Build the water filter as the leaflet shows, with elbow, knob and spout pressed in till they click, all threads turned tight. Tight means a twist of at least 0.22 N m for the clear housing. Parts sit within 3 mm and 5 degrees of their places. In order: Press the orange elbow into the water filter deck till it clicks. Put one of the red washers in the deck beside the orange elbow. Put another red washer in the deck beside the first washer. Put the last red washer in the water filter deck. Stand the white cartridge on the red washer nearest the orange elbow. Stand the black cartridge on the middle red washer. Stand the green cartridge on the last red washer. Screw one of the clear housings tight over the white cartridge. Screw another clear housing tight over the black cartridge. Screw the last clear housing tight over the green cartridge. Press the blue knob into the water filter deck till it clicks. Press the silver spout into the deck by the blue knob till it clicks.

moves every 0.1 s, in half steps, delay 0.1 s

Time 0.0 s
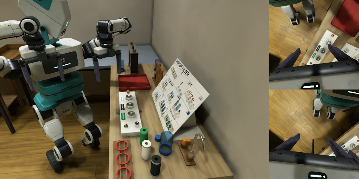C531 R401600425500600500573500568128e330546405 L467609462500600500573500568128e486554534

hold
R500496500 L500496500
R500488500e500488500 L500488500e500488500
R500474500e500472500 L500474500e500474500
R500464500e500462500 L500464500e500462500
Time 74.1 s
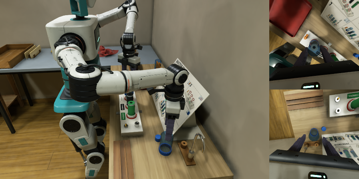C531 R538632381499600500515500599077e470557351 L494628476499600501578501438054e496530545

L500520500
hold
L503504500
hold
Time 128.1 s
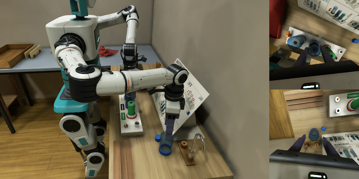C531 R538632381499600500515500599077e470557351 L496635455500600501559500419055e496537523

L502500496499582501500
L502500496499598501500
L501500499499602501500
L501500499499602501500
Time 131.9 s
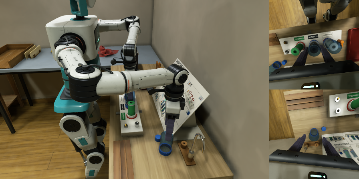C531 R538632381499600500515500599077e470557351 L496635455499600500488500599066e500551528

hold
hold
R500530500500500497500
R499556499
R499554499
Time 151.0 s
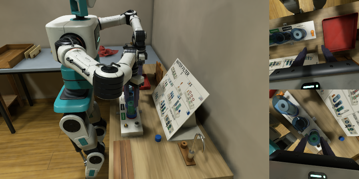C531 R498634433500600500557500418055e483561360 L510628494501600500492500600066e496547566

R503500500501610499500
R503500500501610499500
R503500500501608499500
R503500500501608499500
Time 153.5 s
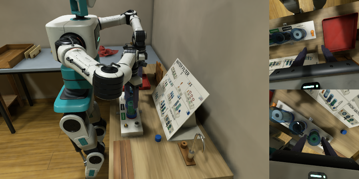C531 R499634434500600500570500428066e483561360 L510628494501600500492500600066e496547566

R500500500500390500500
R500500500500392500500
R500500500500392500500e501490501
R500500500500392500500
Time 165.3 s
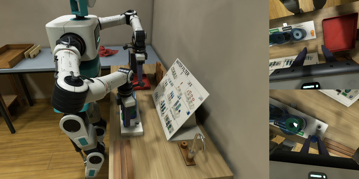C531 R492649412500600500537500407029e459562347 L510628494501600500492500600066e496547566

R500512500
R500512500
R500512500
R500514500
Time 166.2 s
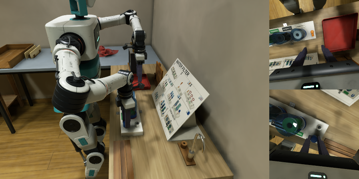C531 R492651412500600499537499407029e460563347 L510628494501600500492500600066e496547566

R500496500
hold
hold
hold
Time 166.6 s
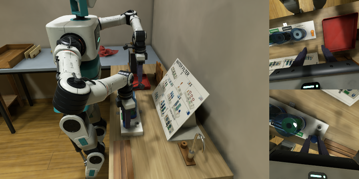C531 R492652412500600500537500407029e460564347 L510628494501600501492500600066e496547566

hold
hold
R499494501
hold
hold
R500500500500500500500
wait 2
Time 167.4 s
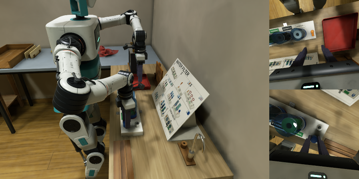C531 R492652412500600500537500407029e460563347 L510628494501600501492500600066e496547566

hold
R500498500500500500516
hold
R499496501
hold
R499496501501500501500
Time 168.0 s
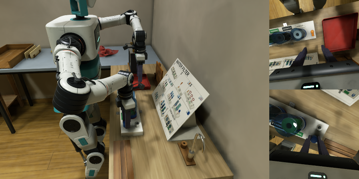C531 R492652412500600500537500407035e460564347 L510628494501600501492500600066e496547566

hold
hold
hold
R503478497500498500495
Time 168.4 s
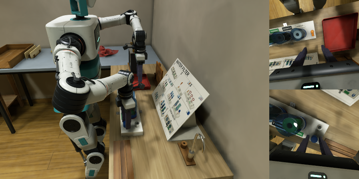C531 R492651412500600500537500407045e460563347 L510628494501600500492500600066e496547566

R510454493500494500500
R532448478500484500500
R557452462500472500500
R575456451500464500500
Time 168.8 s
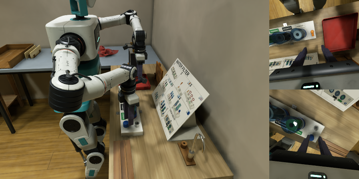C531 R497642408500600500545500411040e457561346 L510628494501600500492500600066e496547566

R580456448500460497500
R582456447500456497500
R583456445499454499500
R583456445500452500500
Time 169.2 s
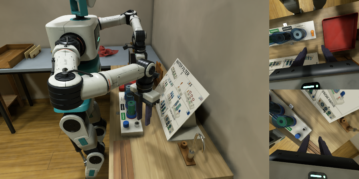C531 R518631395501600501574500433040e459559347 L510628494501600500492500600066e496547566

R582458447501452499500
R582458447500452497500
R583458445499454499500e542486518 Le500500500
R585458444499454499500
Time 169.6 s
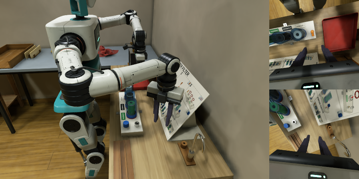C531 R533622384500600503591501459040e465558349 L510628494501600501492500600066e496547566

R583460445500452497500
R582460444500454497500
R582462444499458499500
R573470452499464499500
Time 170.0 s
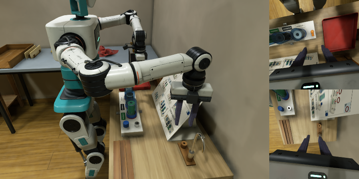C531 R552613372500600504600501493040e477555355 L510628494501600501492500600066e496547566

R559480460499470499500
R534494475497482497500
R511506492
hold
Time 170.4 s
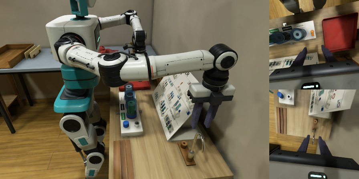C531 R562610365500600504599500511040e488553364 L510628494501600501492500600066e496547566

hold
hold
R499540499
R497576497499500501500
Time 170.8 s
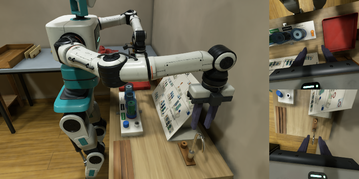C531 R562611365500600504599499511040e488553364 L510628494501600500492500600066e496547566

R499584499
R501574501
R500562500
R500550500
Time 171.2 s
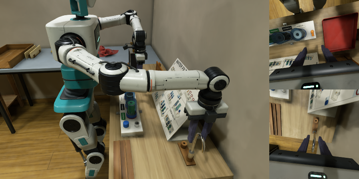C531 R562629365499600503599501511040e487559364 L510628494501600500492500600066e496547566

R500536500
R500524500
R500512500
hold
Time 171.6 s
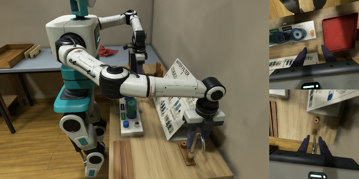C531 R562636365499600503599500511040e487563364 L510628494501600500492500600066e496547566

hold
R500500500500500500460
hold
hold
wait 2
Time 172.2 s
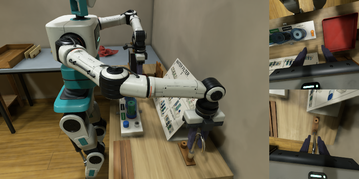C531 R562636365499600503599500511011e487563364 L510628494501600500492500600066e496547566

hold
hold
hold
R500488500
R500476500
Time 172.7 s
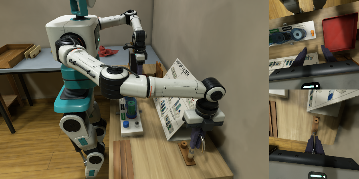C531 R562636365499600503599500511009e487563364 L510628494501600500492500600066e496547566

R500468500
R496466504500504500500
R475470521500518500500
R451478539500534500500
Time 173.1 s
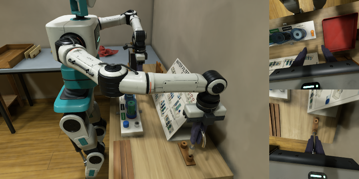C531 R561629366500600503600500508009e487561363 L510628494501600500492500600066e496547566

R432484554500548500500
R422488563501558501500e446490461
R418490568501566501500
R416492569500568503500
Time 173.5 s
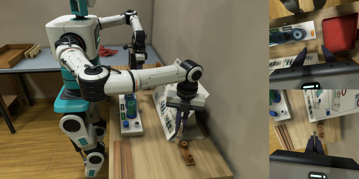C531 R546626378501600502595499470009e475559354 L510628494501600500492500600066e496547566

R416492569500568503500
R415494567501568501500
R417494566503568503500
R418494568501568504500
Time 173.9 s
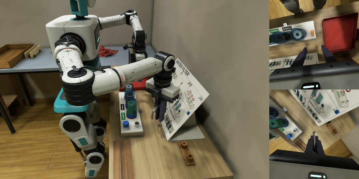C531 R527624393502600501568499426009e466558349 L510628494501600500492500600066e496547566

R416494569500566503500
R418496568500562503500
R428502558503554503500
R442508547503542503500
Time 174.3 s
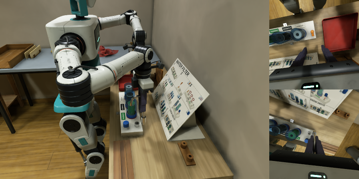C531 R509623408501600500525499403009e463558348 L510628494501600500492500600066e496547566

R468510528500524503500
R490510510
hold
hold
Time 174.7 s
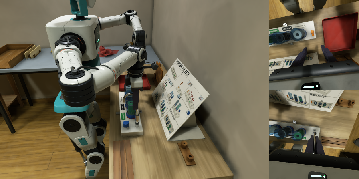C531 R504625413500600500510500401009e465559349 L510628494501600500492500600066e496547566

hold
R501500501
R501504501
R503508500501498499500
R501510499
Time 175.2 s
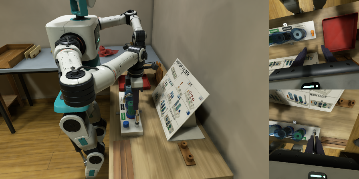C531 R504625413500600500511500401009e465559349 L510628494501600500492500600066e496547566

R500510500
R500510500
R500512500
R500512500
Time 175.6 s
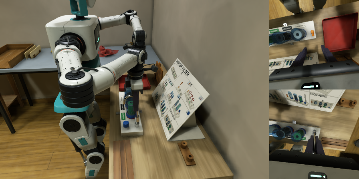C531 R504628413500600500511500401009e464560349 L510628494501600500492500600066e496547566

R500510500e501494499
R500510500
R500510500
R500512500
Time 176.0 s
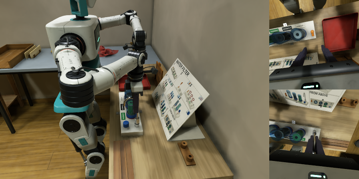C531 R504630413500600500511500401009e464559349 L510628494501600500492500600066e496547566

R500512500
R500516500
R500522500
R500526500
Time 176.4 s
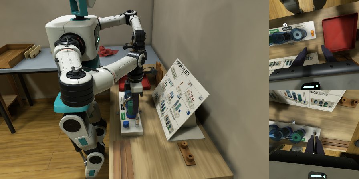C531 R504631413501600500511500401009e464559349 L510627494501600500492500600066e496547566

R499530501
R501500499
R500500500
hold
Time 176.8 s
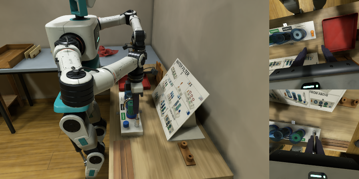C531 R504631413500600500511500401009e464559349 L510628494501600500492500600066e496547566

hold
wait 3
R499498501
hold
hold
